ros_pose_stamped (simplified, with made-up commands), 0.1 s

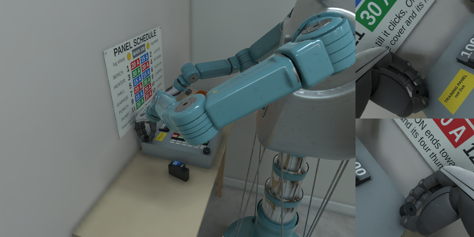R 552 -103 72, 3 -1 -100, 97 24 3, 18, tips 15 29 124, 24 62 125, 6 61 125. L 550 109 72, 3 0 -100, -97 26 -2, 17, tips 15 -29 124, 24 -60 125, 6 -62 125. Base. Camera 137 806 631, 32 -80 -51, -94 -35 -3
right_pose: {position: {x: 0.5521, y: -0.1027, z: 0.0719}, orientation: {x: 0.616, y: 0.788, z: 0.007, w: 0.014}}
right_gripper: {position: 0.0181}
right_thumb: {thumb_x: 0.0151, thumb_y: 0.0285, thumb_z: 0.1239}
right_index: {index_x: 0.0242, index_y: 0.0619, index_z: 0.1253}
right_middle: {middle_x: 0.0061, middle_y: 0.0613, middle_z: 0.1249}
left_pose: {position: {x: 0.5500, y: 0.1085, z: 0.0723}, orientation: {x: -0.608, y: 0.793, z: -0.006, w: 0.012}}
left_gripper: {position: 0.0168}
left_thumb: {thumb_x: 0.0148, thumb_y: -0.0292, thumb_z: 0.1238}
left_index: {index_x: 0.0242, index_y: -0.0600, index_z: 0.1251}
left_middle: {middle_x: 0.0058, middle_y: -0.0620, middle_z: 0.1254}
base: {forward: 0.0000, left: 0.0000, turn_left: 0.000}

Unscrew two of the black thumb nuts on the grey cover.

right_pose: {position: {x: 0.5511, y: -0.1037, z: 0.0719}, orientation: {x: 0.439, y: 0.898, z: 0.006, w: 0.015}}
right_gripper: {position: 0.0034}
right_thumb: {thumb_x: 0.0161, thumb_y: 0.0485, thumb_z: 0.1179}
right_index: {index_x: 0.0222, index_y: 0.0509, index_z: 0.1213}
right_middle: {middle_x: 0.0061, middle_y: 0.0513, middle_z: 0.1209}
left_pose: {position: {x: 0.5501, y: 0.1084, z: 0.0723}, orientation: {x: -0.766, y: 0.643, z: -0.013, w: 0.011}}
left_gripper: {position: 0.0018}
left_thumb: {thumb_x: 0.0169, thumb_y: -0.0494, thumb_z: 0.1170}
left_index: {index_x: 0.0219, index_y: -0.0484, index_z: 0.1211}
left_middle: {middle_x: 0.0053, middle_y: -0.0482, middle_z: 0.1194}
base: {forward: 0.0000, left: -0.0001, turn_left: 0.000}
